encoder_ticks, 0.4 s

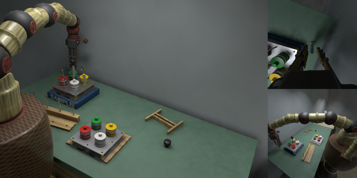R joints -33 75 9 31 0 65 -88, 743 456 122, 0 0 -100, 86 52 0, 35. Torso joints 387. Base. Camera -297 -838 896, 69 52 -50, 64 -77 8
1677,2896,2151,2399,2046,2787,1042,35,387,0,0,2048

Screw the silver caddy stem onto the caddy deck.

1677,2907,2150,2393,2046,2783,1038,0,387,0,0,2048
